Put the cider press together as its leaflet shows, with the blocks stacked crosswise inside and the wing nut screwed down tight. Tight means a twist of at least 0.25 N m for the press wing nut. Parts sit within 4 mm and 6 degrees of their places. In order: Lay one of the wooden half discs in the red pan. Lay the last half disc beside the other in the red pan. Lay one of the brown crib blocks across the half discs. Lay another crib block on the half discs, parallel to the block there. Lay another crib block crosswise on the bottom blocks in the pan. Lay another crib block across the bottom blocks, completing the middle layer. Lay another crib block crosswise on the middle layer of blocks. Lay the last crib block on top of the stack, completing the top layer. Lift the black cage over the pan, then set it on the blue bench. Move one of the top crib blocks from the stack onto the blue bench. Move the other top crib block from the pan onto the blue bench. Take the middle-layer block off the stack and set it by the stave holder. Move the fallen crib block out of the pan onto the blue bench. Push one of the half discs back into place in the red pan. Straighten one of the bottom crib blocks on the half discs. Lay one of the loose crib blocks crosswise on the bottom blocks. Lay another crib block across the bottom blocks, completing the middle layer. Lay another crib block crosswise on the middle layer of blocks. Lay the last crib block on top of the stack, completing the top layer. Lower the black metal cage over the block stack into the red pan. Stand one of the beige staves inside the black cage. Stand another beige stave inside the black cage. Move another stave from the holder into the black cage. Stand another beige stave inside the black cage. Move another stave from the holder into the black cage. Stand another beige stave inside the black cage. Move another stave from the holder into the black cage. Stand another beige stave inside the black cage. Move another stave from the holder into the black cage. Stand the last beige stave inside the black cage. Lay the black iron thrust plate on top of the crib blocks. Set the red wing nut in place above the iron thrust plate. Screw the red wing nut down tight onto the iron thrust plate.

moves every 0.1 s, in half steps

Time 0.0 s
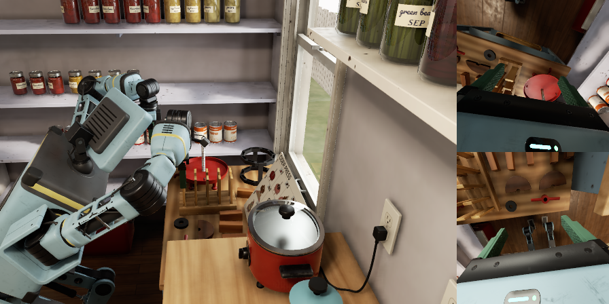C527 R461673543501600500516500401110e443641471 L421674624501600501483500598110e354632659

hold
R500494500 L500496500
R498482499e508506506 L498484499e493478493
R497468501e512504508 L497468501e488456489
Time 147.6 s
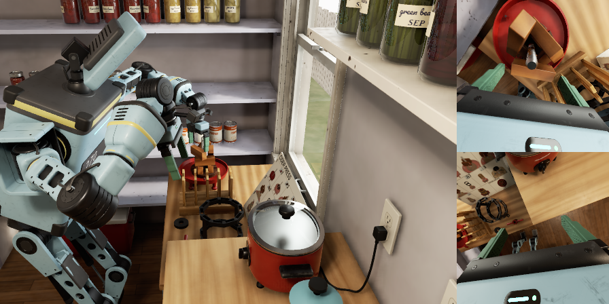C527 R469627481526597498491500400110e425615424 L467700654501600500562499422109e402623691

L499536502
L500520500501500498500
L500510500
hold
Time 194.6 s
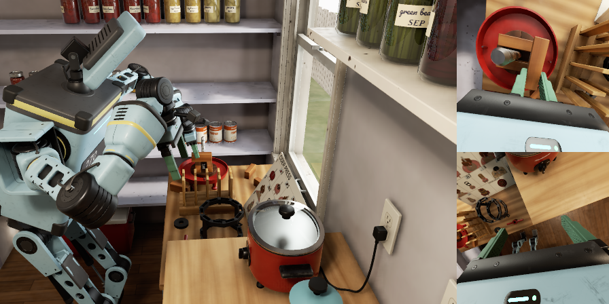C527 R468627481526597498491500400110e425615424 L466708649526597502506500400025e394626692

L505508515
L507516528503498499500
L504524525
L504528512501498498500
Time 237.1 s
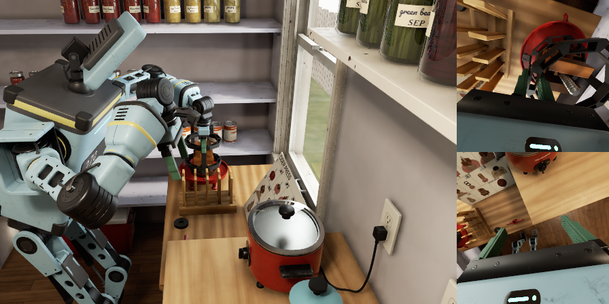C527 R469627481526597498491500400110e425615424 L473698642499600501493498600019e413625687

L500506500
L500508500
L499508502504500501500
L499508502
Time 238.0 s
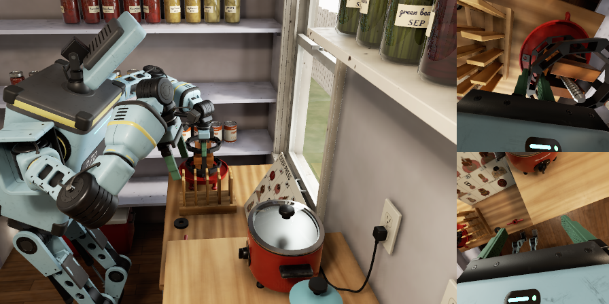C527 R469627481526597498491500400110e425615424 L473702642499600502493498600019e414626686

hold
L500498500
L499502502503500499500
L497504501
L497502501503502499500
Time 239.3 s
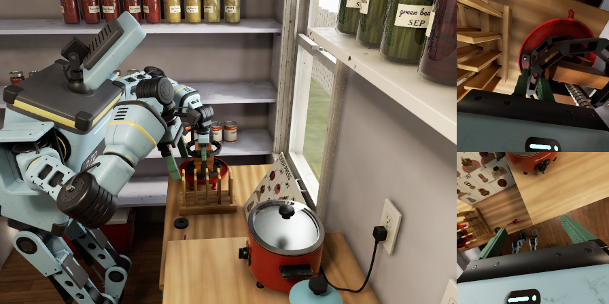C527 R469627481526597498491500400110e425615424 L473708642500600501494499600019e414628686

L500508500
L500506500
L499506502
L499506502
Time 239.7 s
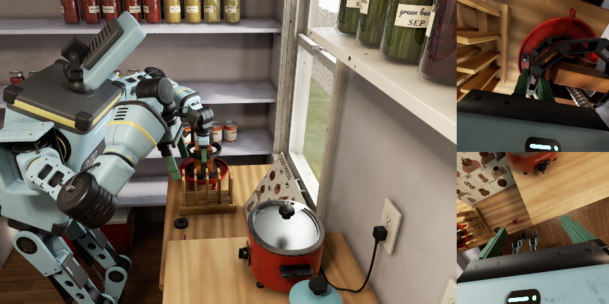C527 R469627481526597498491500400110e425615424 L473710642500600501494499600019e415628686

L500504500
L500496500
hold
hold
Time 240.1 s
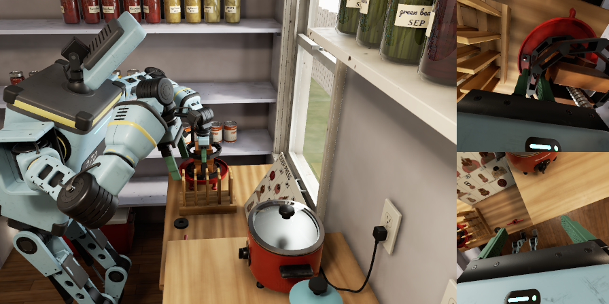C527 R469627481526597498491500400110e425615424 L473710642500600501494499600019e415628686

hold
hold
hold
L500500500500500500510
L500500500500500500505
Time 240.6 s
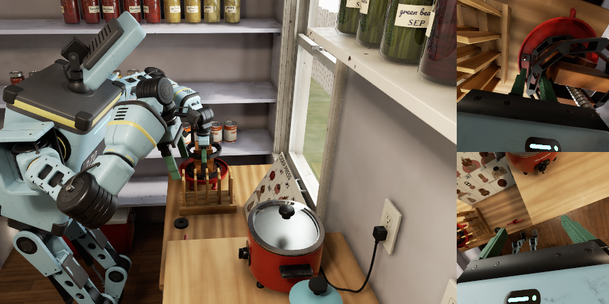C527 R468627481526597498491500400110e425615424 L473710642500600501494499600029e415628686

hold
L498480499
L498448499
L498432495500494500500
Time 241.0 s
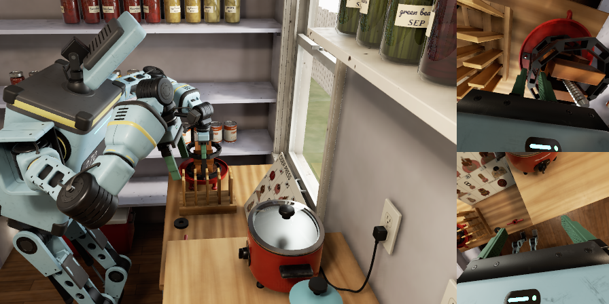C527 R469627481526597498491500400110e425615424 L473702642500600501493499600024e413627686

L493436489500486500500
L484460478499468502500
L476486464499448502500
L473500455499436502500
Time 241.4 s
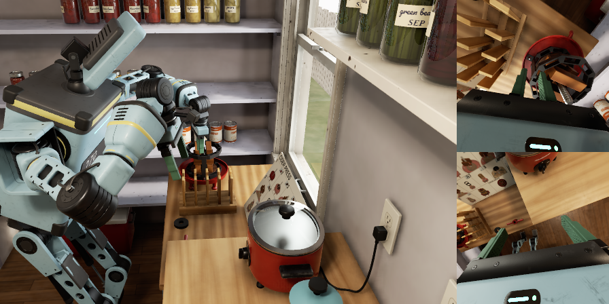C527 R469627481526597498491500400110e425615424 L469696636500600501465499594024e412626687

L472504452500432500503
L470506452500432500500e513498494
L470506453499432502500
L472504454499432502500
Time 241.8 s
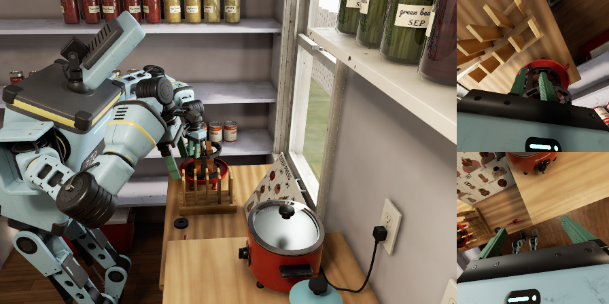C527 R468627481526597498491500400110e425615424 L463696626500600500424499565027e415626685

L470506453499432502503
L472504452500432500500
L472504452500432500505
L473504457500436500500
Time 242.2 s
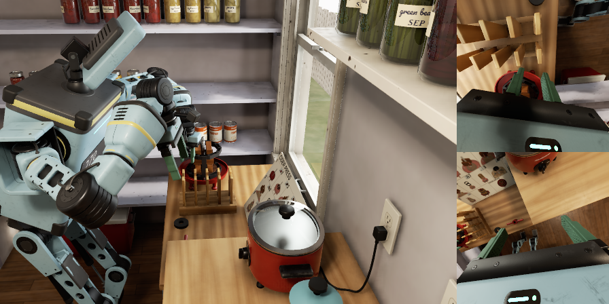C527 R468627481526597498491500400110e425615424 L456697616500600500402500520035e419628683

L475504462500442500500e524498485
L481504470500456500500e522496486
L490500482500474500500e510502495
L496500492500488500500
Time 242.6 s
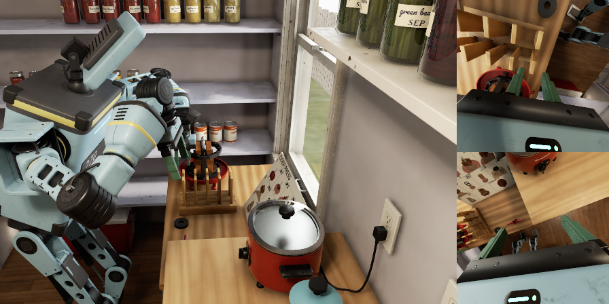C527 R468627481526597498491500400110e425615424 L453698610500600500400500493035e423628681

hold
L500500500
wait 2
L502514501
L503532499
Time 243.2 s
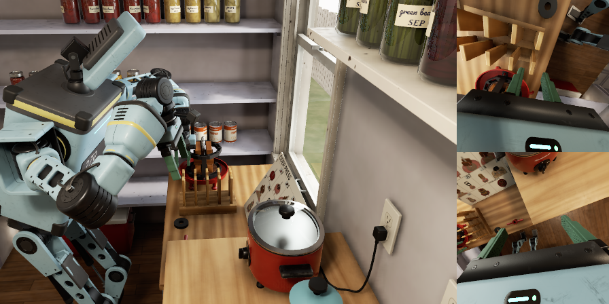C527 R468627481526597498491500400110e425615424 L453699610500600500400500492035e423628681

L503542499
L502542501
L500534500
L500524500
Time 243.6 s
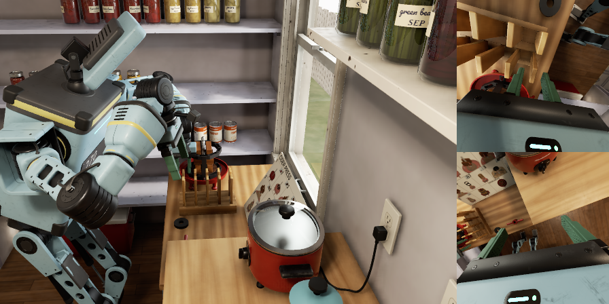C527 R469627481526597498491500400110e425615424 L453707610500600500400500492035e424632680

L500512500
hold
L500500500
hold
L500500500502500501465
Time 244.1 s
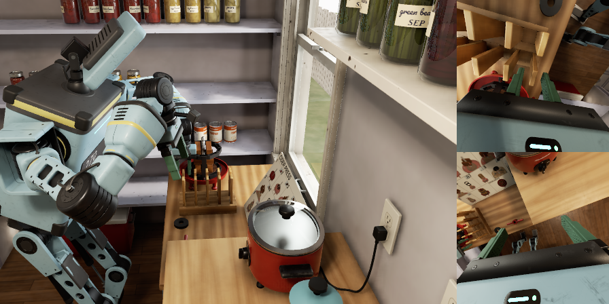C527 R468627481526597498491500400110e425615424 L453709610500600500400500492035e425633679

hold
hold
hold
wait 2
L500498500
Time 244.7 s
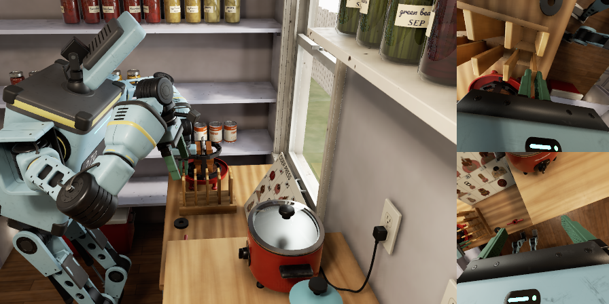C527 R468627481526597498491500400110e425615424 L453709610500600500400500492009e425633679

L500478500
L500448500
L500430500497500501500
L499428504
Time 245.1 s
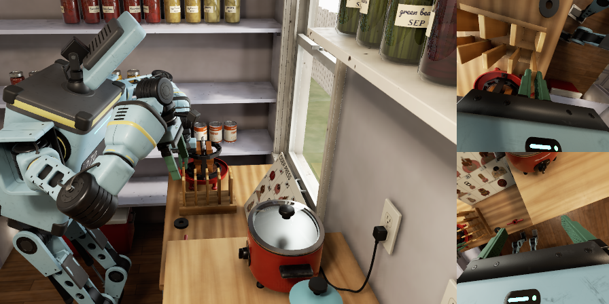C527 R468627481526597498491500400110e425615424 L453700610500600500400500492009e424629681

L499426515500496500500e481468512
L499424527500494500500e471464517
L499424544499490502500
L498428561499486502500
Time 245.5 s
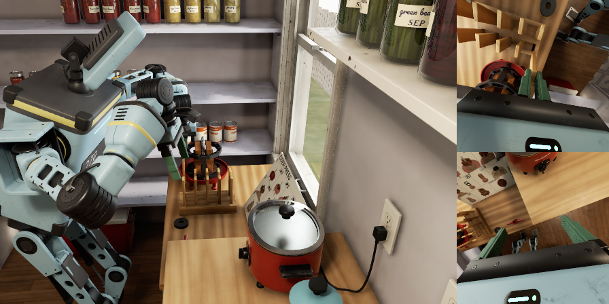C527 R469627481526597498491500400110e425615424 L453684616499600500401499488009e417623685

L500430572498484499500
L499434576498484499500
L500440578499484502500
L500448585499484502500
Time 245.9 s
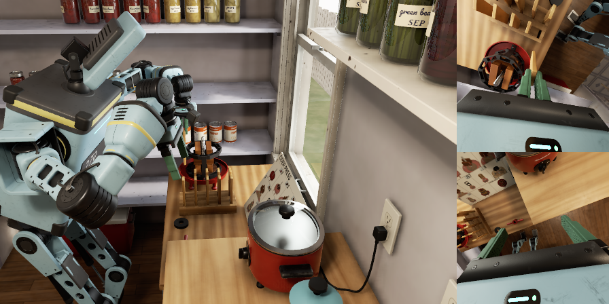C527 R468627481526597498491500400110e425615424 L453671630500600499403499477009e402621691

L501454589500484500500
L499462593500484500500
L502484575500488500500
L507510547500492500500
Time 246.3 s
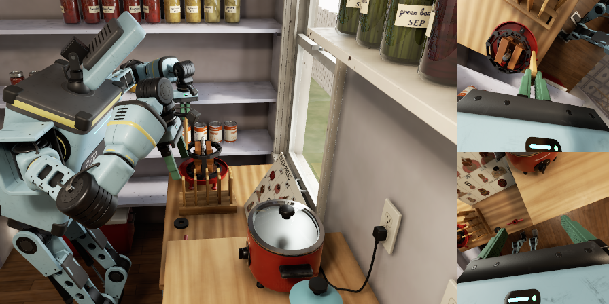C527 R468627481526597498491500400110e425615424 L454662651499600498406498465009e390622693

L509520524
L506514513500498500500
L504508508
hold
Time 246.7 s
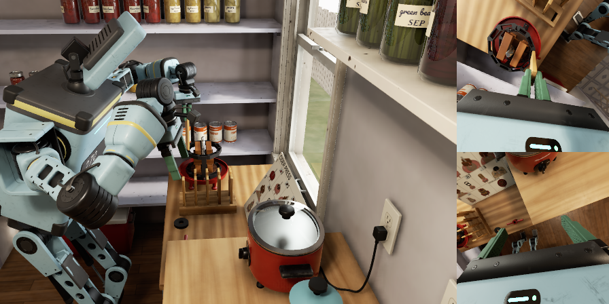C527 R469627481526597498491500400110e425615424 L455665655499600498407498463009e389623693

hold
L500500500
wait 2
L500506500504498499500
L501512498507498498500
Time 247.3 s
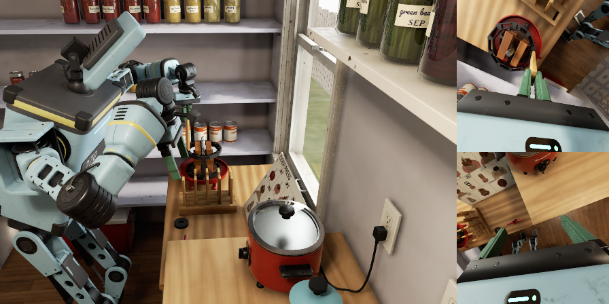C527 R468627481526597498491500400110e425615424 L455666655499600500407499462009e389623693

L503518499
L500520500
L499514502
hold
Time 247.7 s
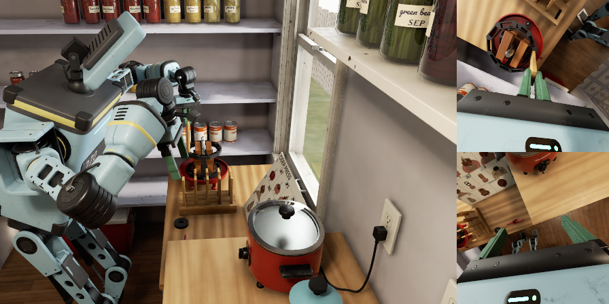C527 R468627481526597498491500400110e425615424 L455669655500600501407500462009e389623693

hold
hold
L500530500
L500562500
L499576502
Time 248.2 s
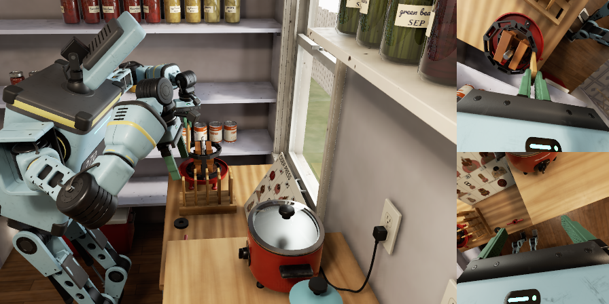C527 R468627481526597498491500400110e425615424 L455676655500600501407500463009e388624693

L499574502502500501500
L499574502
L499572502
L501552504
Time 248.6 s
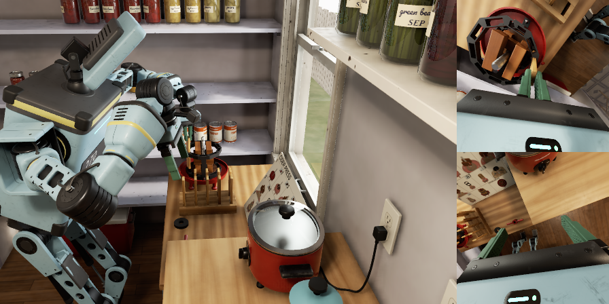C527 R468627481526597498491500400110e425615424 L455690654500600501407500463009e389625693

L501532504
L501526504
L501528504503498499500
L502520505
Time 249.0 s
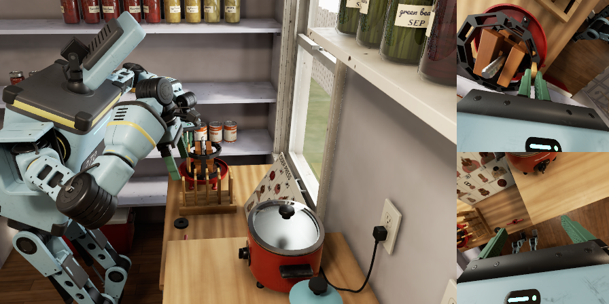C527 R468627481526597498491500400110e425615424 L455698654500600500407500463009e390625693

hold
hold
hold
L503504510502498501516
L505500510
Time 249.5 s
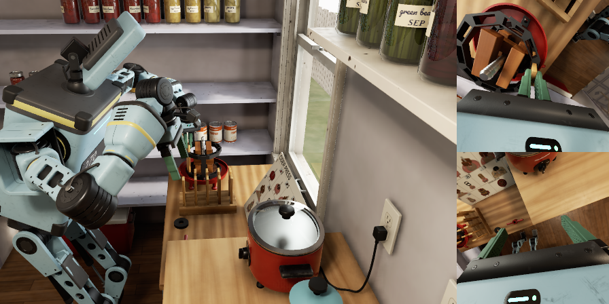C527 R468627481526597498491500400110e425615424 L455699655500600501407500463013e390625693

L505476498500502500500
L508452477500506500500
L513468445500510500500
L521498416500516500500
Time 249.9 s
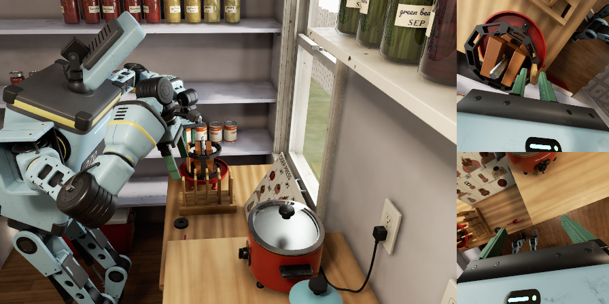C527 R468627481526597498491500400110e425615424 L457693650500600501406500466025e394625693

L526514401500520500500e585500481
L526516401500520500503
L526514401501520498500
L523518402500520500503
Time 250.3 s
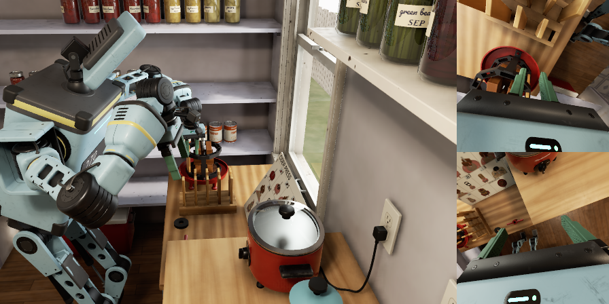C527 R469627481526597498491500400110e425615424 L462696629500600501402500481028e413626686

L523524409500520500500
L521534421500516500505e575510454
L513546451500510500500
L506550483
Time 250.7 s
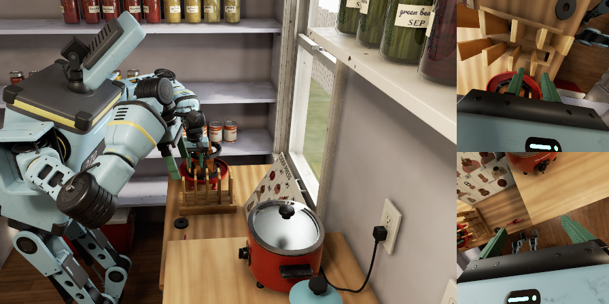C527 R469627481526597498491500400110e425615424 L466703612500600501400500492035e429629677

L498540499
L499520502
L500508500
L501504498
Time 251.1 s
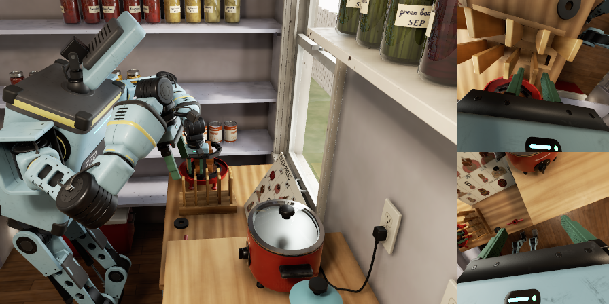C527 R468627481526597498491500400110e425615424 L466709612500600501400500493035e429631676

L500502500
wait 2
L500500500
hold
L499500497498500499500
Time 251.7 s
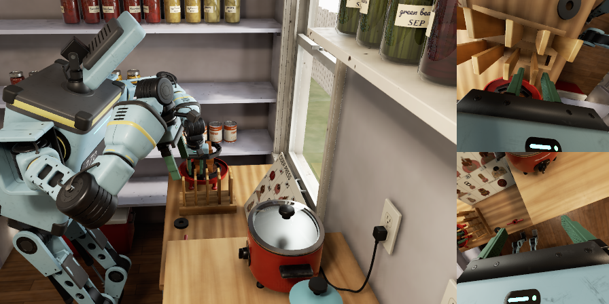C527 R468627481526597498491500400110e425615424 L466709612500600501400500493035e429631676

L499498496498500499465
hold
hold
hold
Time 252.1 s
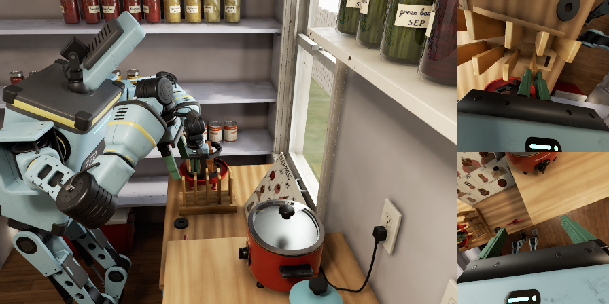C527 R468627481526597498491500400110e425615424 L466709611500600500400500493009e429631676

hold
hold
L500496500
L500470500
L499442497
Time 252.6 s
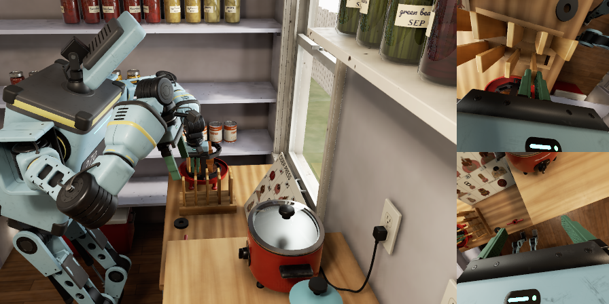C527 R469627481526597498491500400110e425615424 L466705611501600500400501492009e429630677

L499428497497502501500
L498426499
L500420500e494466504
L501414498500502500500
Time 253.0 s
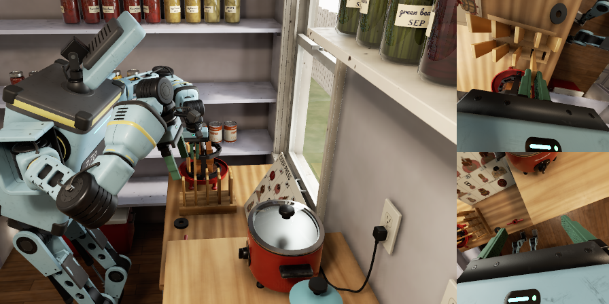C527 R468627481526597498491500400110e425615424 L466690611500600499400500493009e427624678

L501406498500506500500
L498402499500508500500
L498398499500508500500
L499398502499508502500
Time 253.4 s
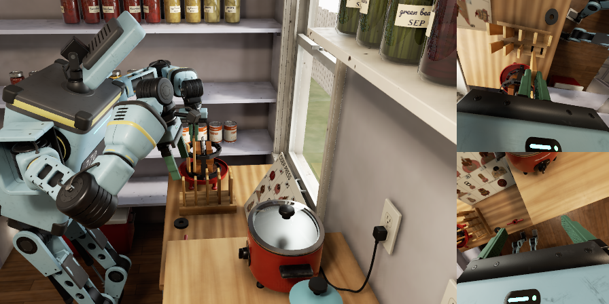C527 R468627481526597498491500400110e425615424 L466667611500600500400500499009e426617679

L495400513497510501500e488464504
L491408531498512499500e475468512
L485426556500510500500e457486525
L477446577500510500500e442500533
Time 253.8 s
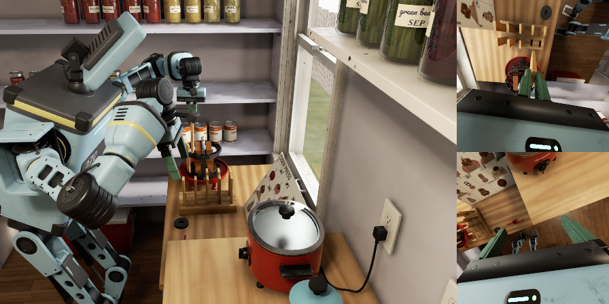C527 R468627481526597498491500400110e425615424 L463649620500600499400500506009e421612681

L475470591498510499500
L473488596498510499500
L472498598500508500500
L474500599500508500500
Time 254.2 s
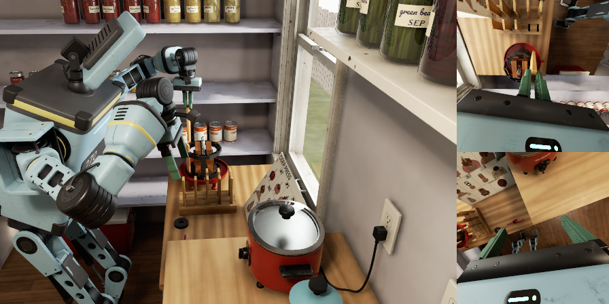C527 R468627481526597498491500400110e425615424 L458646641500600498401500513009e404616690

L474500599500508500500
L472502598500508500500
L473510596501508498500
L475522589501508498500
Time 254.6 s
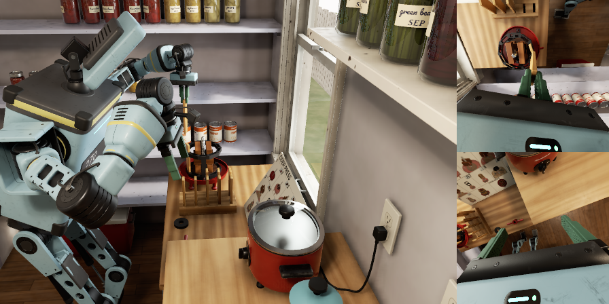C527 R468627481526597498491500400110e425615424 L452647662500600497402501519009e389621693

L485552561502508501500
L496578528502508501500e467518503
L511576504e487512502
L521556495e506504502
